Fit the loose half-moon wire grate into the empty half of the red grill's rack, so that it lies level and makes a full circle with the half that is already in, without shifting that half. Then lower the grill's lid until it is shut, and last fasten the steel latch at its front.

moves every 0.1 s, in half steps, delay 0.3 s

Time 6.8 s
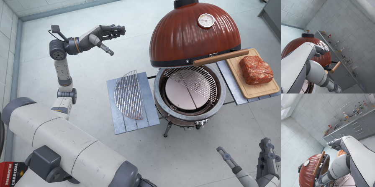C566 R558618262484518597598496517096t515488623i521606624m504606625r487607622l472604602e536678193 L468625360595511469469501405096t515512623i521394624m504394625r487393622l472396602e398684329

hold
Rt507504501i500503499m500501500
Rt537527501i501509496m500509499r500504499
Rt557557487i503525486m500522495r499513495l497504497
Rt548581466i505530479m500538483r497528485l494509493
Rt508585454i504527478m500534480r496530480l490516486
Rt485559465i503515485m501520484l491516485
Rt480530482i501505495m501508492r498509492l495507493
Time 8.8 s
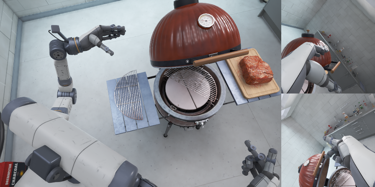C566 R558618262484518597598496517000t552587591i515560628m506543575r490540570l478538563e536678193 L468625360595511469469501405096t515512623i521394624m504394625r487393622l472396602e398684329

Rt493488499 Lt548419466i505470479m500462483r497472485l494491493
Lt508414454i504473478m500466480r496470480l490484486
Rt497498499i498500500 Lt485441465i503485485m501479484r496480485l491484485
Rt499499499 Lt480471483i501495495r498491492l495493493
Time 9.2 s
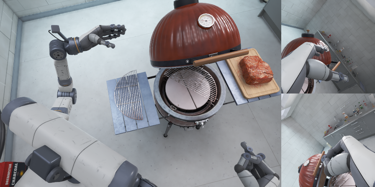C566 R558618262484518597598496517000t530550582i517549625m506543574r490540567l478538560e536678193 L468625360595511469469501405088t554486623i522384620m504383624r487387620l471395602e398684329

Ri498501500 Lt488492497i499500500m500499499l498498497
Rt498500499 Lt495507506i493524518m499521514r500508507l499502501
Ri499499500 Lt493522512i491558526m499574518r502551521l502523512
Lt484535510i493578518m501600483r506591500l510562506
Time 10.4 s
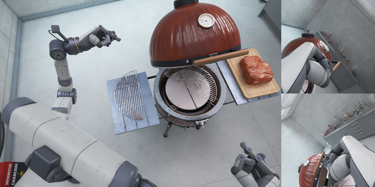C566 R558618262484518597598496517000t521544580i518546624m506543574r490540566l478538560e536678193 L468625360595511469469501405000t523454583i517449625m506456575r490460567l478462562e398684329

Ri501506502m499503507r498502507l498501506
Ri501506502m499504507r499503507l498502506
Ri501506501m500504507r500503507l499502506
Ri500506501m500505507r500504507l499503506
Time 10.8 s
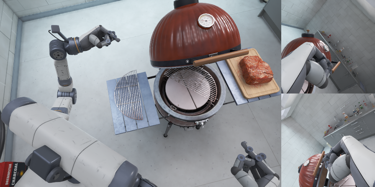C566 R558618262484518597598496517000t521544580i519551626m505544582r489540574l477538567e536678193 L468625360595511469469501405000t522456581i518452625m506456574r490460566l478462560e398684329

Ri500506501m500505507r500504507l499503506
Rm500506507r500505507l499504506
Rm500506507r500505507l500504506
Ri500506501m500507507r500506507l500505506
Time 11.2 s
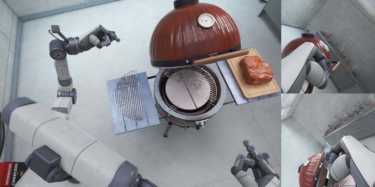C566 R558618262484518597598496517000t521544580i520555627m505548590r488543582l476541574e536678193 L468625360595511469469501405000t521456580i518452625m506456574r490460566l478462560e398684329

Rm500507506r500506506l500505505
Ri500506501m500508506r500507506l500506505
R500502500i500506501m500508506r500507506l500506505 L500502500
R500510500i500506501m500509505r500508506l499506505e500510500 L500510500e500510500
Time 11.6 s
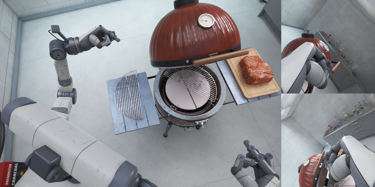C566 R558618262484518597598496517000t521544580i519556627m505556599r488550592l475546582e536678193 L468625360595511469469501405000t521456580i518452625m506456574r490460566l478462560e398684329

R500520500i500506501m499509505r500508505l499507504e500520500 L500518500e500520500
R500528500i500506501m499510504r500509505l499507504e503528499 L500528500e499528502
R500534500i500506501m500510504r500509504l499507504e503534499 L500536500e499536502
R500544500i500506501m500508503r500508504l499508503e500544500 L500544500e501544498
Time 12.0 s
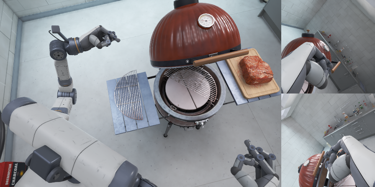C566 R558620262484518597598496517005t521544580i519560628m505568608r488560601l474554589e536680193 L468627360595511469469501405000t521456580i518452625m506456574r490460566l478462560e398686328

R500550500i500506501m500505503r500506503l499508503e495550502 L500550500e500548496
R500552500i500506500m500503503r500504503l499508502e492552502 L500552500e499550493
R500546500i500506500m500503503r500503503l499509502e497546501 L500546500e499544497
R500544500i501506500m500503503r500503503l499509501e498544499 L500544500e500544500
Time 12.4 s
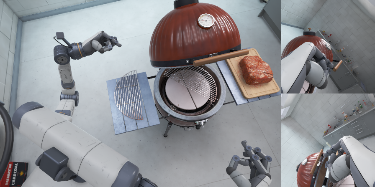C566 R558627262484518597598496517014t521544580i519566629m505579612r488570606l473563594e536687193 L468634360595511469469501405000t521456580i518452625m506456574r490460566l478462560e398692328

R500544500i501507500m500503503r500503503l499509501e500542500 L500544500e500544500
R500542500i500507500m500503502r500503503l498509500e500542500 L500544500e500542500
R500540500i500507499m500503502r500503503l498509500e502540501 L500540500e499540502
R500540500i500507499m500504502r500503502l498509499e500540500 L500540500e500540500
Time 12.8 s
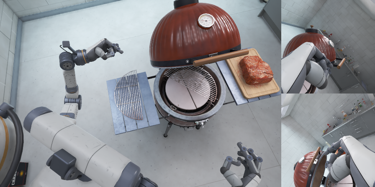C566 R558638262484518597598496517020t521544580i520573629m504583616r488575610l472574596e534697193 L468645360595511469469501405000t521456580i518452625m506456574r490460566l478462560e398703327

R500540500i500508499m500503502r500504502l498509499e500540500 L500540500e500540500
R500538500i501511499m500503502r500504502l499508499e501538498 L500538500e501538503
R500540500i501511498m500503502r500503502e500540500 L500540500e500540500
R500540500i501510498m500503502r500503502l500504500e500540500 L500540500e500540500
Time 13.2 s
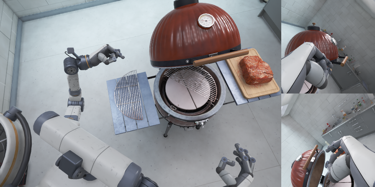C566 R558647262484518597598496517026t521544580i520582628m504588620r488579614l469586597e534706193 L468654360595511469469501405000t521456580i518452625m506456574r490460566l478462560e398712327

R500538500i500508498m500504502r500503502l499503500e502538501 L500538500e501538503
R500540500m500504502r500503502l499503500e502540501 L500540500e499540502
R500542500m500504502r500503502l499503500e500542500 L500542500e500542500
R500542500m500504501r500504502l500503500e500542500 L500542500e500542500
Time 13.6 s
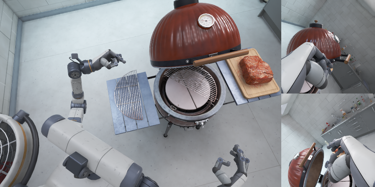C566 R558656262484518597598496517035t521544580i521595626m504592622r488584616l468594596e534715193 L468663360595511469469501405000t521456580i518452625m506456574r490460566l478462560e398721327

R500540500m500503501r500504501l500503500e501540498 L500538500e502540501
R500542500r500504501l500503500e500540500 L500540500e500540500
R500542500r500504501l500503500e500542500 L500542500e500542500
R500542500r500504501l499503500e500542500 L500542500e500542500
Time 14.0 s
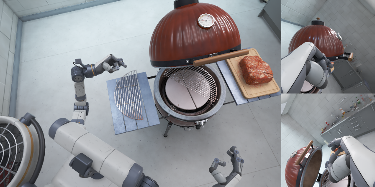C566 R558665262484518597598496517040t521544580i521600625m504598625r488589619l467598596e535724193 L468672360595511469469501405000t521456580i518452625m506456574r490460566l478462560e398730327

R500540500r500504501l499503500e500540500 L500542500e500542500
R500540500r499504501l499503500e500540500 L500542500e500540500
R500536500r499504501l500503499e503536499 L500536500e501538503
R500528500r500503500l500504499e508528498 L500526500e501530510
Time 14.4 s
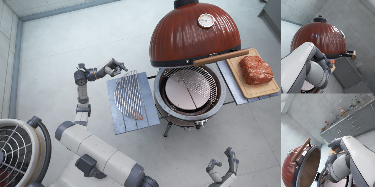C566 R558674262484518597598496517041t521544580i521600625m504599625r488594621l467603596e535733193 L468681360595511469469501405000t521456580i518452625m506456574r490460566l478462560e398738327

R500518500l499503499e508518498 L500518500e501520507
Rr500501500l499503499
Rl499503499
hold
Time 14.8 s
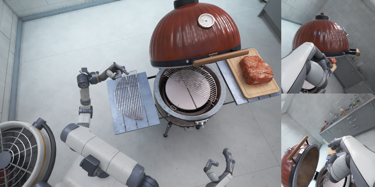C566 R558681262484518597598496517041t521544580i521600625m504599625r487599622l466607595e535741193 L468688360595511469469501405000t521456580i518452625m506456574r490460566l478462560e398746328

Rl500503499
Rl500503499
R500502500l499503498 L500502500
R507514499501500507500l499503498 L499506506486500497500
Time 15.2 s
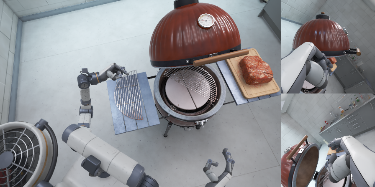C566 R558682262484518597598496517041t521544580i521600625m504599625r487601622l464613593e536742193 L468689360595511469469501405000t521456580i518452625m506456574r490460566l478462560e398747329

R517528498501502514500l499503498 L498514515469498494500
R526542498500504521500 L499522522451496489500
R531552497500504525500l499502498 L497526526441494488500
R533562498501502530500l500502498 L495530529434494486500
R531572497502504533500 L494534531433494486500
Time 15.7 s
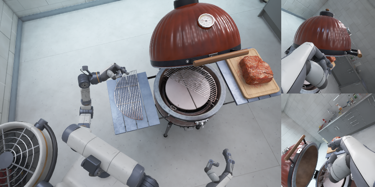C566 R560686261484516597599502516041t521544580i521600625m504599625r487601622l463617591e534744193 L468691362595503469470487406000t521456580i518452625m506456574r490460566l478462560e399748328

R529576498500504532500 L494538531433494486500e513516489
R524576497500504532500l500501500 L494538531430492486500
R522578498500504532500 L494540531430490486500
R517580498500504532500l499501499 L492544530432490487500
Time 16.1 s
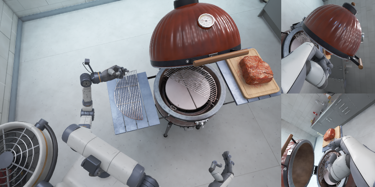C566 R567700261483511598596525514041t521544580i521600625m504599625r487601622l463619589e528750193 L466697369595478478469447421000t521456580i518452625m506456574r490460566l478462560e399751325

R510582499499504531500l499502498 L491546529432490487500
R505580498499504531500 L490548526432488487500e510512487
R502580501500504532500 L488552525431488489500
R497580501499504531500 L489552524432488490500
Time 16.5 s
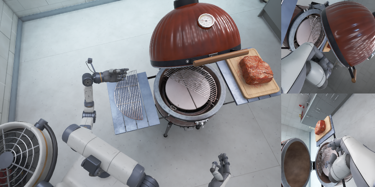C566 R572717260484506598587547511041t521544580i521600625m504599625r487601622l462620588e519756194 L465705376593462500466417455000t521456580i518452625m506456574r490460566l478462560e401754323

R493582501499504531500 L488556521431486489500
R487582502500502530500 L488558518432484487500
R483580502500502530500 L486558517432484487500e508514486
R480578503500502530500 L485560515431484489500e509510489
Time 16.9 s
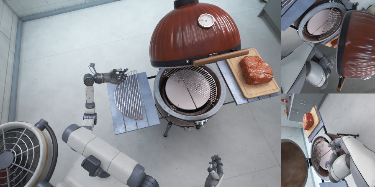C566 R572734260485503599574567509041t521544580i521600625m504599625r487601622l462622587e511760195 L462716383588461528460408498000t521456580i518452625m506456574r490460566l478462560e402757320

R475576504500502530500 L484562512431484489500e505510487
R470574504500502530500 L483562506432484490500e503510486
R467574507501502528500e460502498 L483562502432484490500
R464572507501502528500e462492481 L483562502432482490500
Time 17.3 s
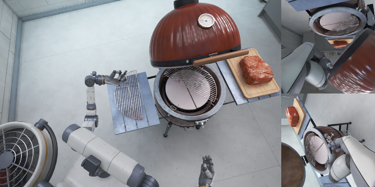C566 R568752261487499599557582508041t521544580i521600625m504599625r487601622l462622587e502763196 L459730387580475555450422538000t521456580i518452625m506456574r490460566l478462560e404760317

R459570507501502528500e467482468 L483564497431480492500
R457568508500502530500e472476464 L482562495431480492500
R454564509499502527500e478472465 L482560492433480493500
R451562510499500527500e482472467 L481560489433480493500
